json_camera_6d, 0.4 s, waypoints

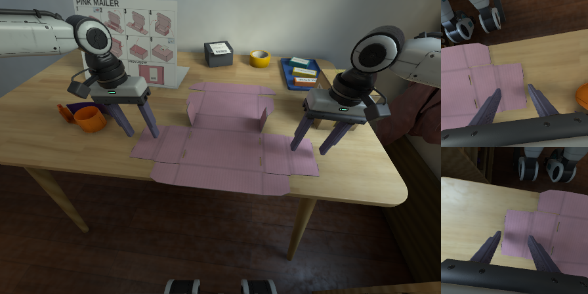R 246 1 502, -7 63 77, -99 -13 3, 70. L -233 -44 539, 7 65 76, -99 -4 13, 70. Base. Head 0 50. Camera 423, 0 -64 -77
{"right": {"position": [0.246, 0.001, 0.502], "rotation": [-0.121, 0.761, -0.638, -0.990, -0.135, 0.027], "gripper": 0.070}, "left": {"position": [-0.233, -0.044, 0.539], "rotation": [-0.118, 0.758, -0.641, -0.991, -0.044, 0.130], "gripper": 0.070}, "base": [0.000, 0.000, 0.000], "head": [0.001, 0.872]}

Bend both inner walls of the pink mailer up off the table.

{"right": {"position": [0.239, 0.015, 0.522], "rotation": [-0.121, 0.761, -0.638, -0.991, -0.135, 0.027], "gripper": 0.070}, "left": {"position": [-0.225, -0.028, 0.559], "rotation": [-0.119, 0.758, -0.641, -0.990, -0.045, 0.130], "gripper": 0.070}, "base": [0.000, 0.000, 0.000], "head": [0.002, 0.872]}
